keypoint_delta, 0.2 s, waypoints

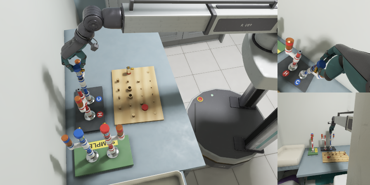R -267 701 591, 2 100 -3, -97 2 -24, 23, tips 15 28 122, 24 67 123, 6 66 122, -8 29 64, -17 31 56. Base. Camera 1803, -1 84 55, 100 2 0

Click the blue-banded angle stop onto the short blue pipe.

R499508501487499496517499504t506532486i497482495m499484493r500500499l501500501 B500500500
